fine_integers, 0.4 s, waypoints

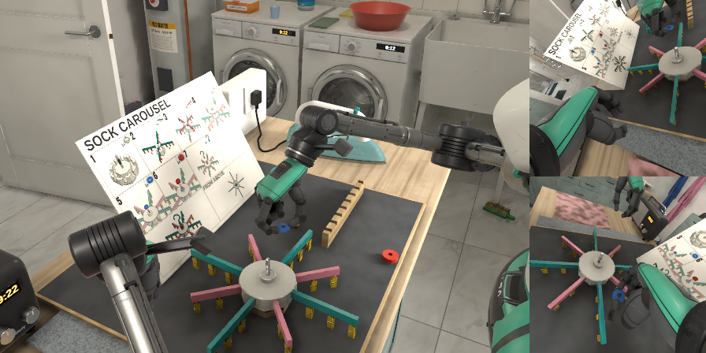R 498 -102 88, -17 11 -98, 57 82 0, 10, tips 17 28 106, 18 63 108, 6 45 66, -10 42 59, -22 41 53. L 579 188 132, 0 0 -100, -61 79 0, 24, tips 15 -27 124, 23 -67 125, 6 -66 126, -10 -40 66, -22 -39 60. Base. Camera 201 556 648, 39 -76 -52, -89 -46 0
49802,-10158,8804,-8815,-28055,-864,1038,1725,2833,10632,1770,6287,10789,619,4455,6603,-991,4165,5881,-2154,4079,5324,57864,18791,13246,-10104,29708,-37,2443,1458,-2728,12435,2329,-6696,12525,600,-6647,12574,-1002,-4018,6599,-2150,-3879,5981,0,0,0

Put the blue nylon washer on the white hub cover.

48101,-2397,10810,-2224,-29144,-150,0,1825,3133,10432,1779,5882,10641,621,4463,6605,-997,4182,5872,-2094,4004,5352,57861,18748,13197,-10105,29712,-52,2421,1472,-2764,12435,2327,-6703,12524,598,-6653,12571,-1008,-4012,6564,-2160,-3882,5946,-43,-31,1
